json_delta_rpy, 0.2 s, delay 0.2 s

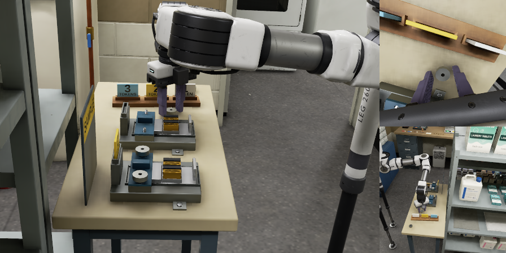R 509 -388 18, -1 0 -100, -97 -26 1, 38. Base. Camera 892 637 511, -35 -83 -44, -93 37 5

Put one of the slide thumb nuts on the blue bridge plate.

{"arm": {"grip": 0.13}}
